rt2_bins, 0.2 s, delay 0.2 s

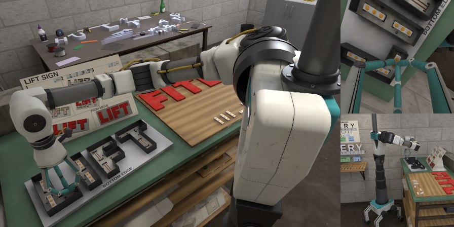R 550 26 928, 0 0 -100, -83 55 0, 4, tips 0 -12 199, 5 5 197, -5 5 197. Base. Camera 98 352 1549, 23 -76 -60, -96 -27 -3

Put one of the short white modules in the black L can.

0 127 128 120 131 132 128 255 128 128 128 128 128 128 128 128 128 128 128 128
